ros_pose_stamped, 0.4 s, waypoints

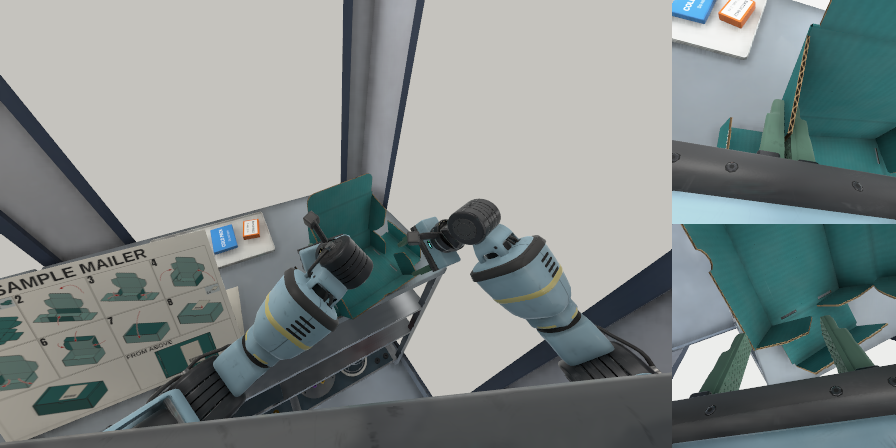R 480 -235 117, 35 28 -89, 85 29 43, 72. L 510 13 149, 75 29 -60, 37 -93 1, 3. Base. Head -5 42. Camera 95 -7 598, 74 -6 -67, -9 -100 0
right_pose: {position: {x: 0.4803, y: -0.2350, z: 0.1165}, orientation: {x: 0.551, y: 0.802, z: 0.221, w: 0.066}}
right_gripper: {position: 0.0719}
left_pose: {position: {x: 0.5097, y: 0.0126, z: 0.1488}, orientation: {x: -0.878, y: -0.170, z: -0.441, w: 0.079}}
left_gripper: {position: 0.0026}
base: {forward: 0.0000, left: 0.0000, turn_left: 0.000}
head: {pan: -0.086, tilt: 0.734}

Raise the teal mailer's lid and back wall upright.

right_pose: {position: {x: 0.5099, y: -0.2348, z: 0.1032}, orientation: {x: 0.519, y: 0.823, z: 0.223, w: 0.057}}
left_pose: {position: {x: 0.5097, y: 0.0126, z: 0.1488}, orientation: {x: -0.878, y: -0.170, z: -0.441, w: 0.078}}
left_gripper: {position: 0.0045}
base: {forward: 0.0000, left: 0.0001, turn_left: 0.000}
